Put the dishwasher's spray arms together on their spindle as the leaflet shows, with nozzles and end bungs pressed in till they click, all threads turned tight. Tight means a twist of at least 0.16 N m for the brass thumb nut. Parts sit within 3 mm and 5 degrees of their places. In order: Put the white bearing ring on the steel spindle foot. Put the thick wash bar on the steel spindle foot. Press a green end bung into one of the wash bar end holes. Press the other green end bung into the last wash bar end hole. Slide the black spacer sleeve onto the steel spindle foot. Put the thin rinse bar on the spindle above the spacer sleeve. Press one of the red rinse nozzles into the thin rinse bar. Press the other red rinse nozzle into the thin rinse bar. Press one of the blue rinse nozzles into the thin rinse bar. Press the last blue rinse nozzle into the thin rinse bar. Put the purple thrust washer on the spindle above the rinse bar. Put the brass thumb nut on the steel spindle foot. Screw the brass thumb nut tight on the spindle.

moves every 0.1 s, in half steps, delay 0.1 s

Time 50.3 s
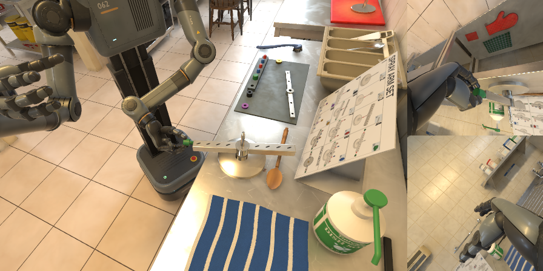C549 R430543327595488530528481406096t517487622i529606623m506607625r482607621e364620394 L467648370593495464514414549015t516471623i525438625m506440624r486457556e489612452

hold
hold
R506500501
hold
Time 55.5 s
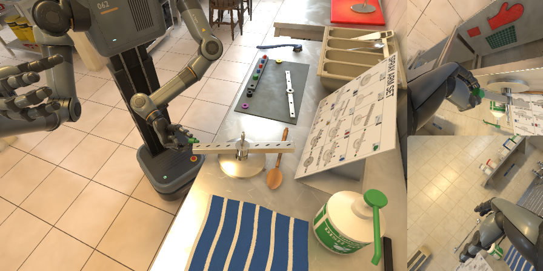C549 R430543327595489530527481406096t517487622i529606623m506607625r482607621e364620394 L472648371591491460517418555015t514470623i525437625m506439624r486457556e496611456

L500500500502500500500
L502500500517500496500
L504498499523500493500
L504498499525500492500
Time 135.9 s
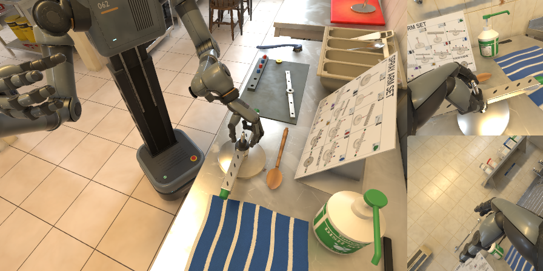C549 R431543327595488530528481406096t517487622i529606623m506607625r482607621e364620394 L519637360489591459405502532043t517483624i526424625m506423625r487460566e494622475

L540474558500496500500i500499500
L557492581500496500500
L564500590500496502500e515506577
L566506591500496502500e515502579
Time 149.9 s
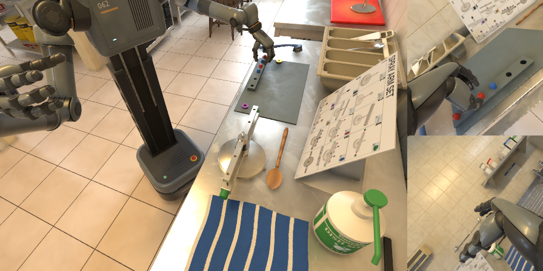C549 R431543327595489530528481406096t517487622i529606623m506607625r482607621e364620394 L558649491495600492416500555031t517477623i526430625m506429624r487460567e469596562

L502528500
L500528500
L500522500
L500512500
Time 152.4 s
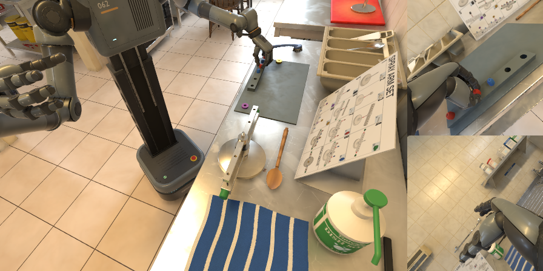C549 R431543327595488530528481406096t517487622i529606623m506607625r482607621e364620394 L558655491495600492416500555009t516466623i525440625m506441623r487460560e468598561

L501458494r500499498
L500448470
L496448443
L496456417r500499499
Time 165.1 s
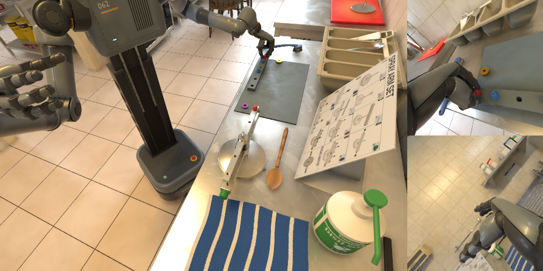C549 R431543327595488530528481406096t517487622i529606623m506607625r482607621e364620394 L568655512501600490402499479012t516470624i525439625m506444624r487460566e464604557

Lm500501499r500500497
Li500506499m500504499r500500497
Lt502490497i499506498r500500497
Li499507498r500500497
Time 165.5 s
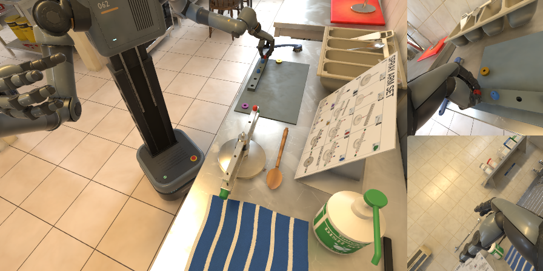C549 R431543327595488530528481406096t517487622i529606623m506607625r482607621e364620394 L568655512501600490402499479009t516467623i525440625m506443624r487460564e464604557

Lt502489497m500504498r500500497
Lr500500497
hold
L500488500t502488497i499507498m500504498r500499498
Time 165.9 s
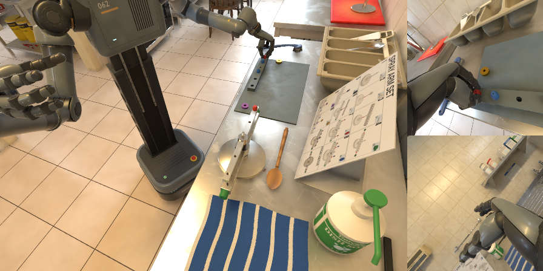C549 R431543327595488530528481406096t517487622i529606623m506607625r482607621e364620394 L568655512501600490402499479008t516467623i525441625m506443624r487460560e464604557

L500466500r500499498e504486511
L498450486500502500500i499508497m500505498e510482514
L492446456500508500500t502487496r500499499
L488452430500512500500
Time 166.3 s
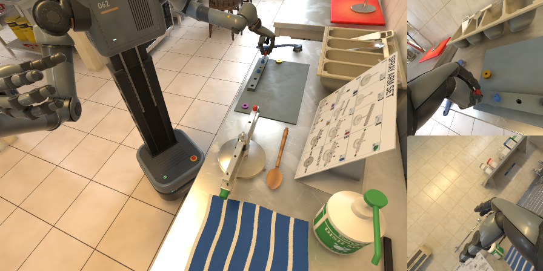C549 R431543328595489530528481406096t517487622i529606623m506607625r482607621e364620394 L567649511501600490402499480008t516467623i525441625m506443624r487459557e465602559

L485462411500512500500r500499499
L482468400500510500500
L481472396500510502500t502486495i499509497m500506497e556514478
L481476398500512502500
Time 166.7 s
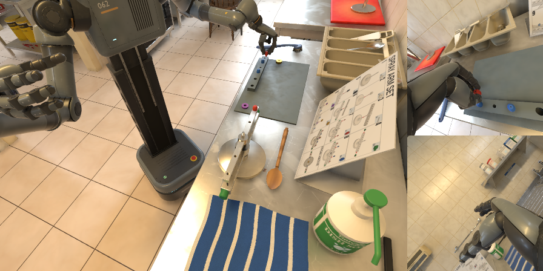C549 R431543327595488530528481406096t517487622i529606623m506607625r482607621e364620394 L564640493501600490401500488008t516467623i525441625m506443624r486457556e473604556

L481478398500512500500
L481478398498512500500
L481478398498512502500
L481478398500512502500
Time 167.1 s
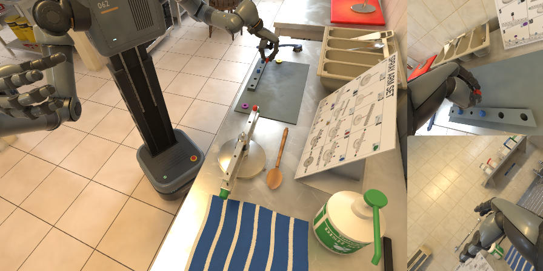C549 R431543328595489530528481406096t517487622i529606623m506607625r482607621e364620394 L560635470500599490400499497008t516467623i525441625m506444624r486457556e486607549

L481478398500514500500e567510441
L479476398500514500500e564506437
L478474400500514502500e559506430
L476472399498516502500
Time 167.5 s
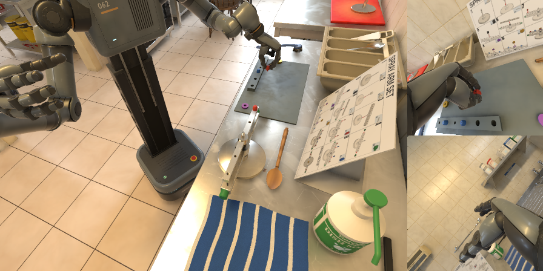C549 R431543327595489530528481406096t517487622i529606623m506607625r482607621e364620394 L555630448498600491400499507008t516467623i525441625m506444624r486457556e501610535

L474472399498516500500
L474472399498516500500
L472472401498518502500
L468474402500518502500
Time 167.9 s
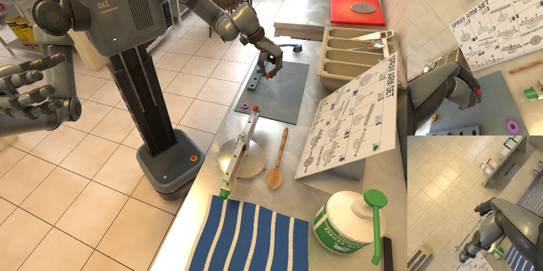C549 R431543327595489530528481406096t517487622i529606623m506607625r482607621e364620394 L550624425497599490402499518008t516467623i525441625m506444624r486457556e511611518

L466474404500516500500
L464476404498516500500
L462480403498514500500e516488417
L460484403498514500500
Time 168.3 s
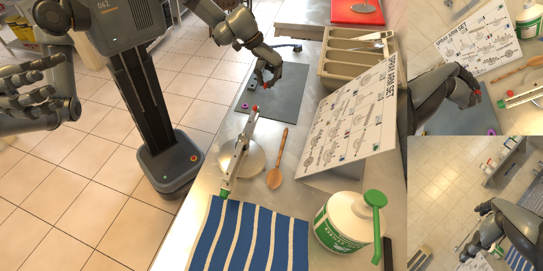C549 R431543327595489530528481406096t517487622i529606623m506607625r482607621e364620394 L542618404496599491405499531008t516467623i525441625m506444624r486457556e517610498

L458486403498514500500
L455490404498512500500
L453492406498510500500
L453494406498510500500
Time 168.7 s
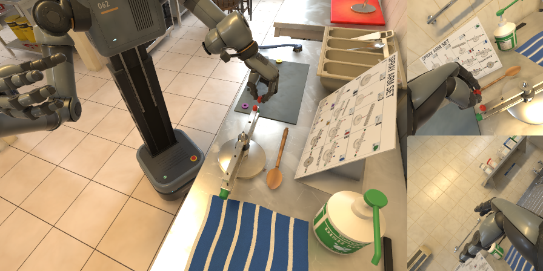C549 R431543327595489530528481406096t517487622i529606623m506607625r482607621e364620394 L533615382495600491408499540008t516467623i525441625m506444624r486457556e517606479

L451498404498508500500
L451502406500508500500e477472424
L451504406500508500500e475468426
L451506406498508500500e468468429
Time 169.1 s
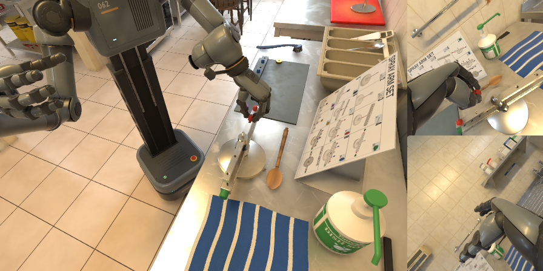C549 R431543327595489530528481406096t517487622i529606623m506607625r482607621e364620394 L522615362495600492411499546008t516467623i525441625m506444624r486457556e513601461

L451508408498508500500
L451512410498506500500
L451518410498506500500
L457526423496506499500
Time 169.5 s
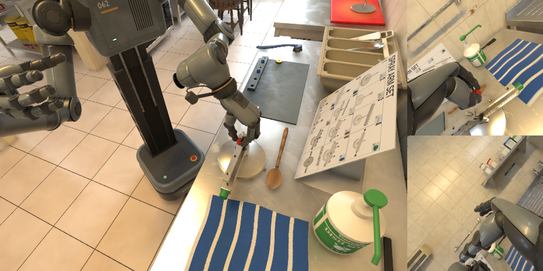C549 R431543327595488530528481406096t517487622i529606623m506607625r482607621e364620394 L511616341495600493414499551008t516467623i525441625m506444624r486457556e504593445

L470536445496506499500
L483540467498504500500
L494536487
L500526498
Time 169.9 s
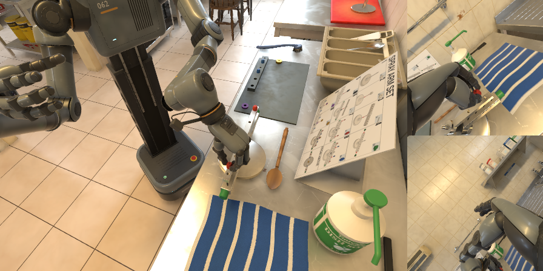C549 R431543327595488530528482406096t517487622i529606623m506607625r482607621e364620394 L504623328495600493416500554008t516467623i525441625m506444624r486457556e495588435

hold
hold
hold
hold
Lt501487496i499510497
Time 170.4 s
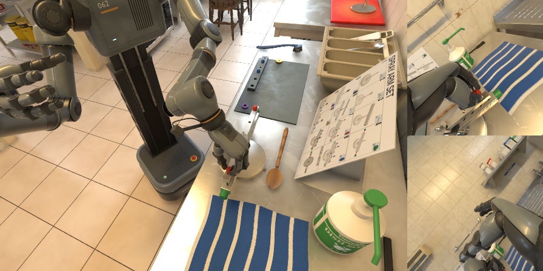C549 R431543327595488530528481406096t517487622i529606623m506607625r482607621e364620394 L504626327495600492416500554008t516467623i525441625m506444624r486457556e494589436

hold
hold
L499504506494500497500
L496508512490500497500
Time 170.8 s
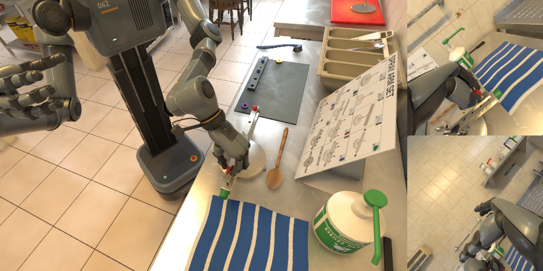C549 R431543327595489530528481406096t517487622i529606623m506607625r482607621e364620394 L504626327495600492416500554008t516467623i525441625m506444624r486457556e494589436

L497512510494500497500
L497512504501500496500
L498512500503500496500
L498512498504500499500
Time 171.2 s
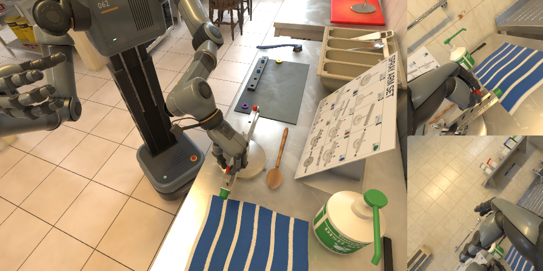C549 R431543328595489530528481406096t517487622i529606623m506607625r482607621e364620394 L504629329498599488416504554008t516467623i525441625m506444624r486457556e495593438

L499508496
L497502495
L499502496
L499502496
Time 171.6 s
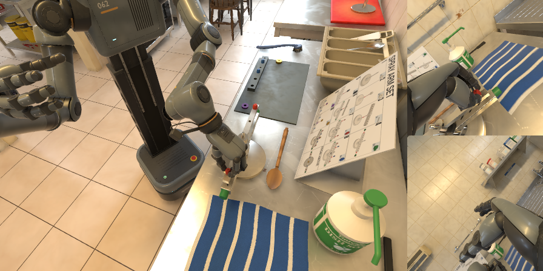C549 R431543327595488530528481406096t517487622i529606623m506607625r482607621e364620394 L503630328498599490416504554008t516467623i525441625m506444624r486457556e494592437

hold
hold
hold
L500506500500500498500t504478492i499513494m500509496r500500501
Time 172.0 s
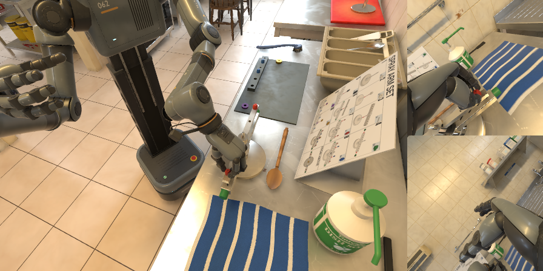C549 R431543328595489530528481406096t517487622i529606623m506607625r482607621e364620394 L503630328498599490416504554008t515467623i525441625m506444624r486457556e493592437

L500512500503500496500t505471488i499517493m500512494
L500516500
L500518500502500498500t505471488i499518493m500513494
L500522500504500499500m500513493r500500499
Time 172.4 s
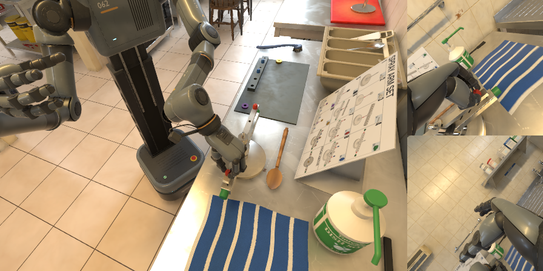C549 R431543328595488530528481406096t517487622i529606623m506607625r482607621e364620394 L503631328500600491416505554007t515466623i525442625m506444624r486457557e493592436

L502522500
L502520500
L502516498
L502514500502500500500
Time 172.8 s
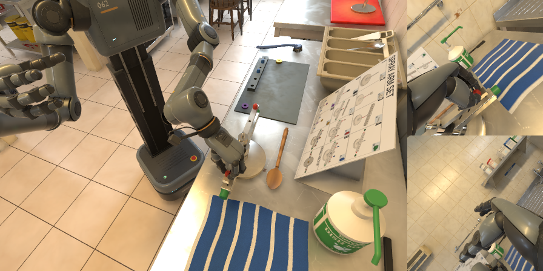C549 R431543328595488530528481406096t517487622i529606623m506607625r482607621e364620394 L503633328501600492416505555007t515466623i525442625m506444624r486457556e492592436

hold
hold
L504508501500500502500
L504500501495500503500t506471488i499518492
L504496501495500503500
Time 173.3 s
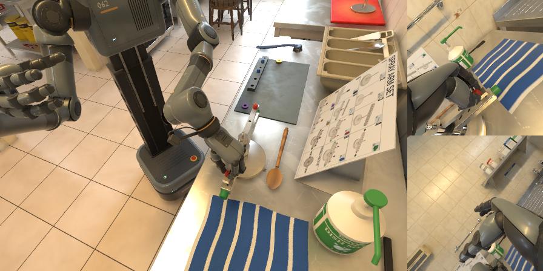C549 R431543328595488530528481406096t517487622i529606623m506607625r482607621e364620394 L503633328501600492417505555007t515466623i525442625m506444624r486457556e492592436

L502492502495500503500t505478492i499514494m500510495
Lt501492498i500505499m500503499
Lt500501500i500499500m500499500
Lt500501500i500499500
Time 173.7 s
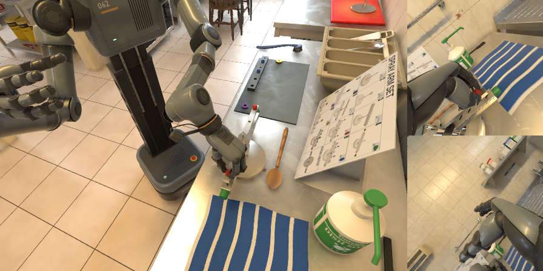C549 R431543327595489530528481406096t517487622i529606623m506607625r482607621e364620394 L503632328499599489416505555007t516466623i525441625m506444624r486457556e493593438

Lt500502500i500499500m500498500
Lt500502500i500498500m500498500
Lt500505500i501494500m500493500r500501502
Lt501510500i501489499m500488500r500501505
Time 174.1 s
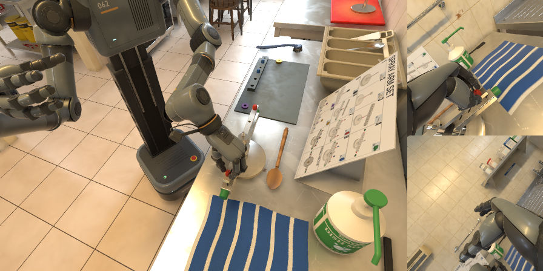C549 R431543327595489530528481406096t517487622i529606623m506607625r482607621e364620394 L503632328499599489416505555012t515469623i525439625m506441624r486457556e493593438

Lt501507500i501492499r500502506
Lr500502506
Lr500501505
Lr500500504
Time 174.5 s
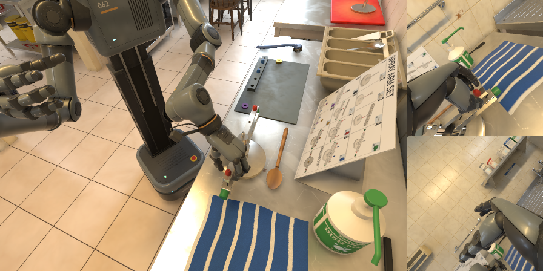C549 R431543327595488530528481406096t517487622i529606623m506607625r482607621e364620394 L503632328499599489416505555030t516477623i526429624m506430624r487459562e493593438

L500496500e506494499
L500478500
L502458502
L511450524500506500500
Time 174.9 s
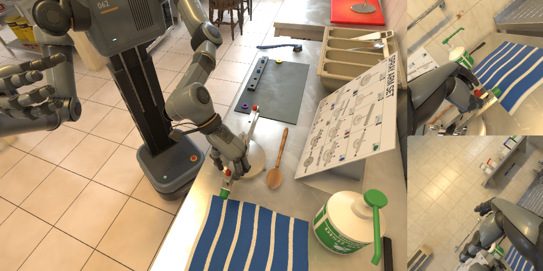C549 R431543327595488530528481406096t517487622i529606623m506607625r482607621e364620394 L503630328499599489416505555032t516477623i526429624m506429624r487460566e495592437

L523452550500514500500
L536468574502518502500
L543482591502520502500e567536583
L546490598502520502500e565532592
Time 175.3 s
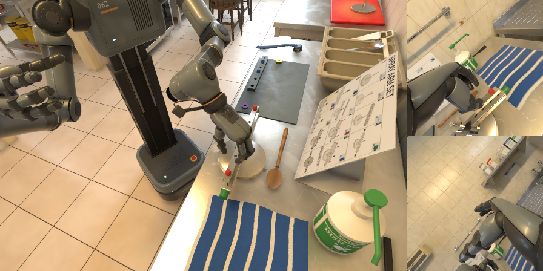C549 R431543327595488530528481406096t517487622i529606623m506607625r482607621e364620394 L507620337498599489421505562032t516477623i526429624m506429624r487460566e504596446

L544494597502520502500
L542498599502520500500
L542502599502520500500
L542504599502520502500
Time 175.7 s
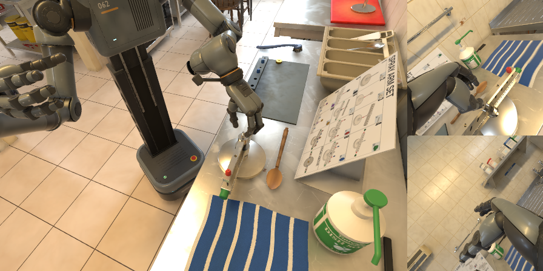C549 R431543327595489531528481406096t517487622i529606623m506607625r482607621e364620394 L517619359496599490431505573032t516477623i526429624m506429624r487460566e516602467

L542504599502520502500
L542504599502520502500e524494609
L540506599502522500500
L538508599502524500500
